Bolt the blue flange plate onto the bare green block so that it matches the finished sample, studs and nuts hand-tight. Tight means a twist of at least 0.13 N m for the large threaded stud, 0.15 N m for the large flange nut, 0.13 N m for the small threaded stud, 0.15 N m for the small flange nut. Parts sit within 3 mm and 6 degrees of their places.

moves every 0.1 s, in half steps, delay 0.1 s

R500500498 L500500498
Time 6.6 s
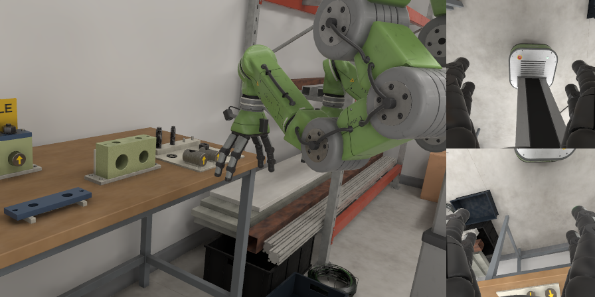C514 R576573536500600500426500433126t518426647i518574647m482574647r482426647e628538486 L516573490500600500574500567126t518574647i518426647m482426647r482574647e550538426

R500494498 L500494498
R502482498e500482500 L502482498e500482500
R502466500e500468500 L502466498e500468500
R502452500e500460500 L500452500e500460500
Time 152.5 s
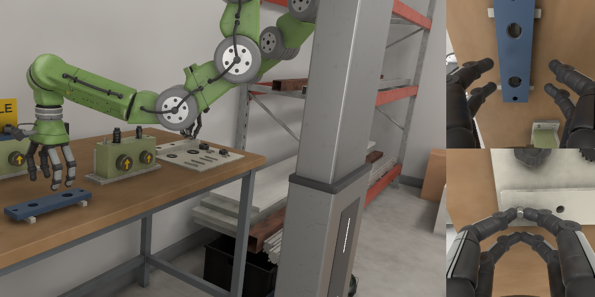C514 R468596667500600500444500417005t519490646i518510646m482505646r482494646e517520609 L398588486500600500418500557070t518544647i518458647m482458647r482543647e474536481

R503476497
R501456494500502500500
R493446468500510500500
R483448435500520500500
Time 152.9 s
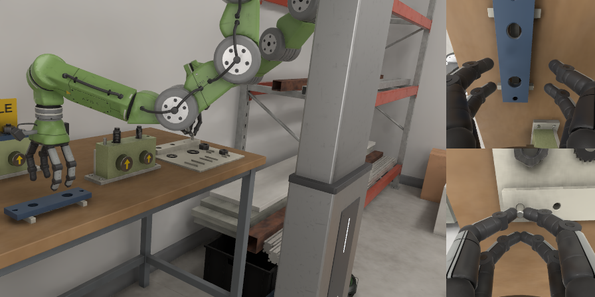C514 R468591667499600500443500418005t519490646i518510646m482505646r482494646e518521608 L398588486500600500418500557070t518544647i518458647m482458647r482543647e474536481

R471456404500530500500
R464460384498536500500
R461464377498540500500
R463464377498540500500
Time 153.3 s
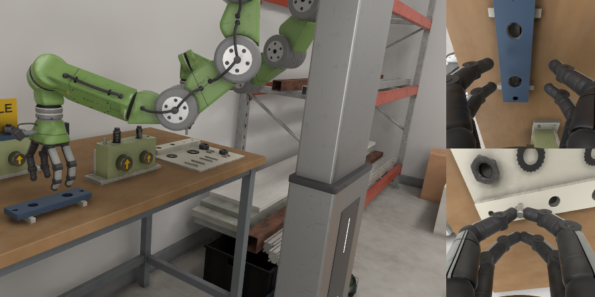C514 R462582649499600501428500430005t519490646i518510646m482505646r482494646e519528596 L398588486500600500418500557070t518544647i518458647m482458647r482543647e474536481

R463466376498540500500
R463464376498540500500
R462464373498542500500
R461464375498542500500
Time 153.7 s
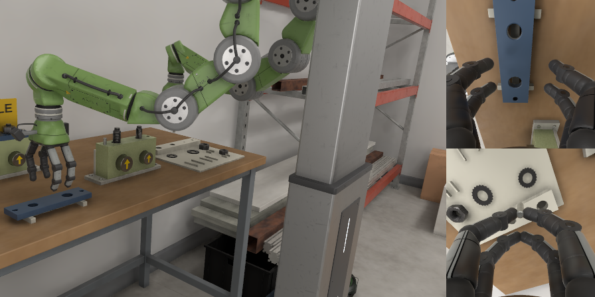C514 R453574623499600502411500454005t519490646i518510646m482505646r482494646e518531584 L398588486500600500418500557070t518544647i518458647m482458647r482543647e474536481

R463464376496540499500
R463464377496540499500e477480456 Le498502500
R467470389498536500500
R472478402498532500500
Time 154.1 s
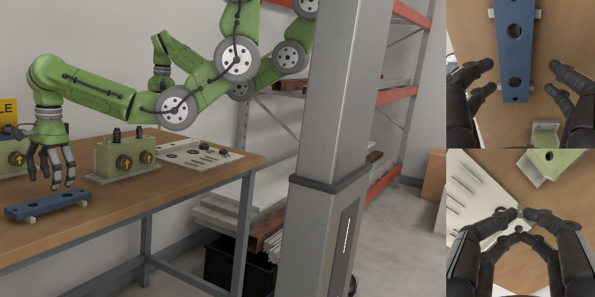C514 R445567597499600501402499483005t519490646i518510646m482505646r482494646e514530574 L398588486500600500418500557070t518544647i518458647m482458647r482543647e474537481

R483498437498520500500
R494516470498510500500
R501516494
R504506501500500502500
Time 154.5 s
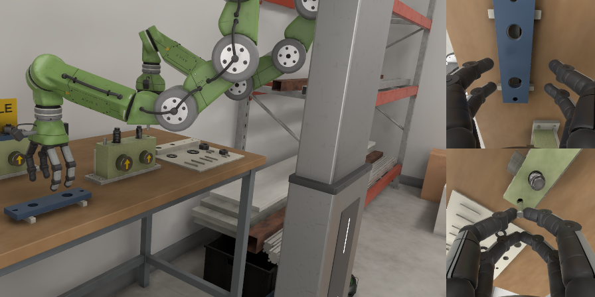C514 R440566583500600501400500499005t519490646i518510646m482505646r482494646e511529569 L397588486500600500418500557070t518544647i518458647m482458647r482543647e474537481

hold
hold
hold
hold
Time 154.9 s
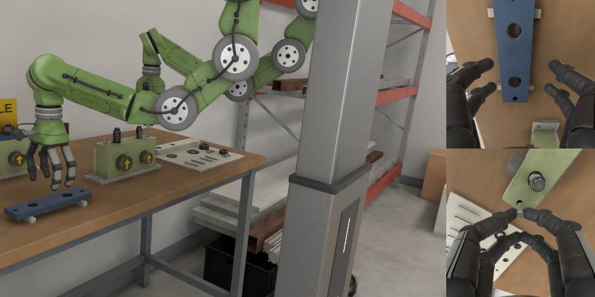C514 R440567583499600501400499499005t519490646i518510646m482505646r482494646e512530569 L398588486500600500418500557070t518544647i518458647m482458647r482543647e474537481

hold
R503500503
hold
hold
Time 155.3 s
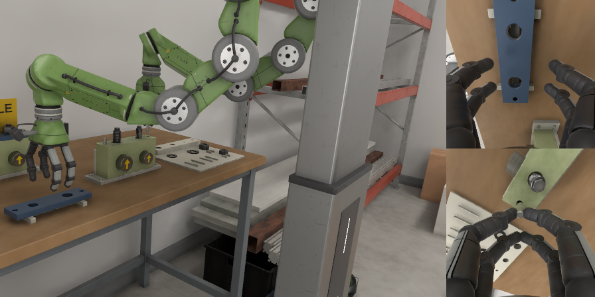C514 R440567583500600501400500499005t519490646i518510646m482505646r482494646e512530569 L397588486500600500418500557070t518544647i518458647m482458647r482543647e474537481

hold
R504508501e498512502 Le496512501
R506518501
R506520501
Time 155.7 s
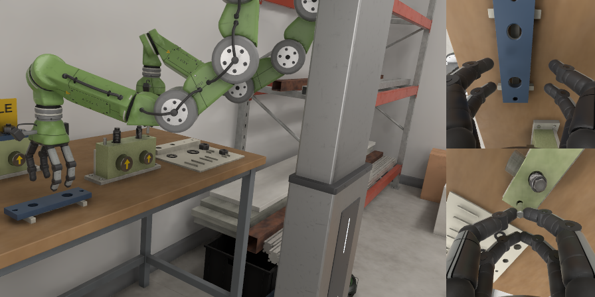C514 R440569583500600501400500499005t519490646i518510646m482505646r482494646e512531569 L398588486500600500418500557070t518544647i518458647m482458647r482543647e474538481

R502516500
R502520500
R502518500
R504510501
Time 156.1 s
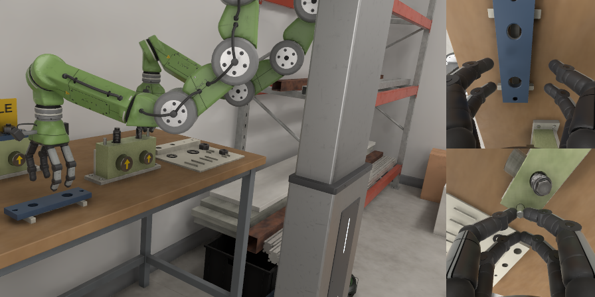C514 R440573583500600501400500499005t519490646i518510646m482505646r482494646e513533569 L398588486500600500418500557070t518544647i518458647m482458647r482543647e474538481

hold
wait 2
Rt500506498i500491497m500491496r500509496
Rt500501500i500499500m500499500r500501500
Rt500499500i500501500m500501500r500499500
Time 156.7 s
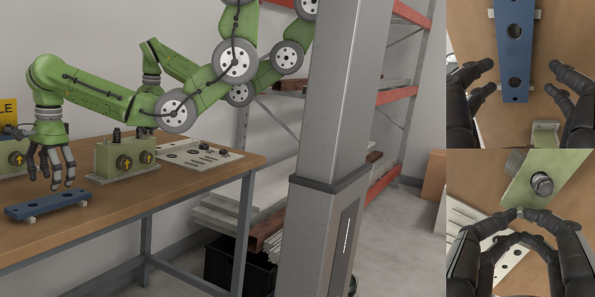C514 R440574583499600501400500499005t519489646i518510646m482505646r482494646e513534569 L397588486500600500418500557070t518544647i518458647m482458647r482543647e474538481

R504498501500502500500t500499500i500501500m500501500r500499500
Rt500498499i500502499m500502499r500498499
R502494500t500497499i500502499m500502499r500498499
R502476500t500491500i500508500m500512500r500489500
